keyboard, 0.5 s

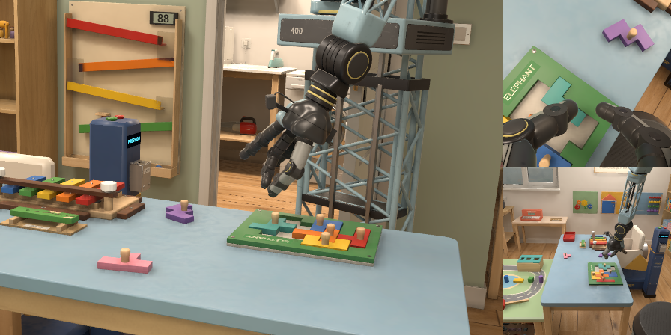R 57 295 1238, -45 89 -6, -29 -8 95, 22, tips 0 -24 176, 30 122 159, 0 21 178, -30 123 159. Camera 388, 1 21 98, 100 -6 0

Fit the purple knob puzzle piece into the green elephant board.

> a114 f1 w28 e31 ring 0 1 -1
